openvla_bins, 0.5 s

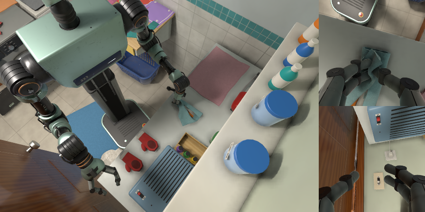R -202 332 752, 50 78 38, 76 -60 24, 45, tips 0 -32 145, 12 31 146, -12 30 146. L 123 -39 1227, 0 37 93, 46 -83 33, 0, tips 0 7 142, 12 -8 144, -12 -7 145. Base. Camera 2033, 0 -37 -93

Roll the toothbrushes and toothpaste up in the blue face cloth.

128 128 128 128 128 128 92 128 128 128 128 128 128 128 128 128 131 126 134 128 128 128 0 128 138 134 128 119 132 128 120 131 128 128 128
